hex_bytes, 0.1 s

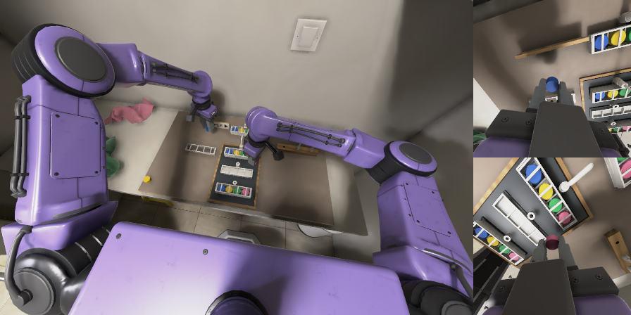R 69 537 316, 0 100 1, 61 -1 79, 26. L -129 537 485, 0 100 0, 83 0 -56, 26. Base. Head 9 59. Camera 628, 0 86 52, 100 0 0

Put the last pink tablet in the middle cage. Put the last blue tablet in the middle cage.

8027AC8247FC8027B7C0B7F28197FE80780A81EC17800800800800800
